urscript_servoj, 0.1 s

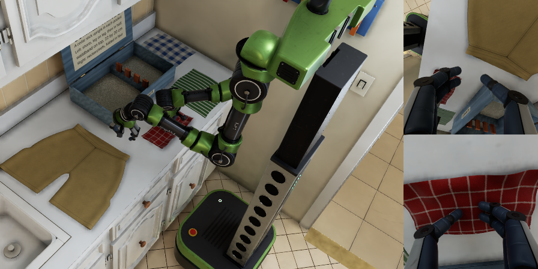R joints -45 23 57 -28 -107 -48, 444 81 17, 0 2 -100, -2 100 2, 28, tips 0 -23 144, 12 22 146, -12 22 146. L joints 21 -4 115 4 -72 -173, 479 342 158, 5 -14 -99, 91 42 -2, 35, tips 0 27 146, 12 -25 147, -12 -25 147. Torso joints 801. Base. Camera -259 1169 1539, 28 -58 -77, -79 -59 15
servoj([-0.7919, 0.4091, 0.9910, -0.4880, -1.8696, -0.8326]) # right
rq_move(198) # right
set_thumb([0.000, -0.023, 0.144]) # right
set_index([0.012, 0.022, 0.146]) # right
set_middle([-0.012, 0.022, 0.146]) # right
servoj([0.3605, -0.0660, 2.0116, 0.0683, -1.2529, -3.0111]) # left
rq_move(185) # left
set_thumb([0.000, 0.027, 0.146]) # left
set_index([0.012, -0.025, 0.147]) # left
set_middle([-0.012, -0.025, 0.147]) # left
set_torso([0.801])
set_base([0.000, 0.000, 0.0000])

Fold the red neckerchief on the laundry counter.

servoj([-0.7905, 0.4071, 0.9892, -0.4842, -1.8631, -0.8315]) # right
rq_move(231) # right
set_thumb([0.000, -0.010, 0.140]) # right
set_index([0.012, 0.012, 0.143]) # right
set_middle([-0.012, 0.011, 0.143]) # right
rq_move(184) # left
set_thumb([0.000, 0.026, 0.146]) # left
set_index([0.012, -0.025, 0.146]) # left
set_base([0.000, 0.000, 0.0001])
